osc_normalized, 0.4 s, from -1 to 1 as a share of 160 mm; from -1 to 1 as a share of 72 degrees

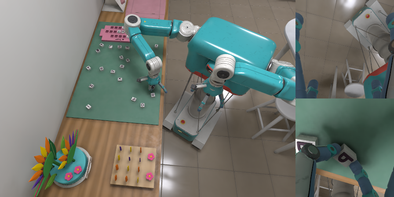R 373 -284 28, 0 1 -100, -99 -16 0, 22, tips 0 -17 123, 89 0 114, 0 18 123, -91 0 113. L 418 34 271, 0 0 -100, 0 -100 0, 126, tips 0 73 123, 73 0 123, 0 -73 123, -73 0 123. Base. Camera 929 49 983, -42 -28 -86, -58 82 2

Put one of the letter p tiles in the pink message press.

[-0.110, -0.179, 0.172, 0.000, 0.001, 0.020, 0.89, 0.000, 0.000, 0.000, 0.000, 0.000, 0.000, 0.000, 0.000, 0.000, 0.010, 0.000, 0.007, 0.000, 0.000, 0.000, 0.000, 0.000, 0.000, -1.00, 0.000, 0.000, 0.000, 0.000, 0.000, 0.000, 0.000, 0.000, 0.000, 0.000, 0.000, 0.000, 0.000, 0.000, 0.000]
